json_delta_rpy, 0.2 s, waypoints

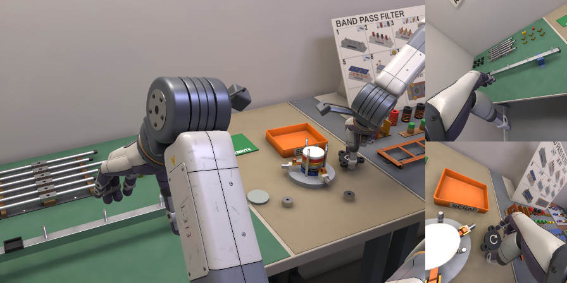R 466 -194 25, 0 0 -100, 57 -82 0, 41, tips 15 8 124, 15 85 126, 6 44 67, -10 41 58, -22 40 53. L 438 446 241, 0 0 -100, -100 0 0, 96, tips 15 12 123, 21 -106 124, 4 -106 125, -13 -107 122, -28 -104 102. Base. Camera -7 771 665, 61 -62 -50, -72 -70 -1

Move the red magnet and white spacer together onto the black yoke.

{"right": {"position": {"x": 0.0, "y": 0.0, "z": 3.4}, "grip": 0.42, "thumb": {"thumb_x": 0.0, "thumb_y": 2.1, "thumb_z": 0.0}, "index": {"index_x": 0.0, "index_y": -1.3, "index_z": 0.0}, "middle": {"middle_x": 0.0, "middle_y": -0.5, "middle_z": 5.8}, "ring": {"ring_x": 0.0, "ring_y": -0.1, "ring_z": 5.0}, "little": {"little_x": 0.4, "little_y": -0.3, "little_z": 5.1}}, "base": {"forward": -0.1, "left": -0.1, "turn_left": 0.0}}
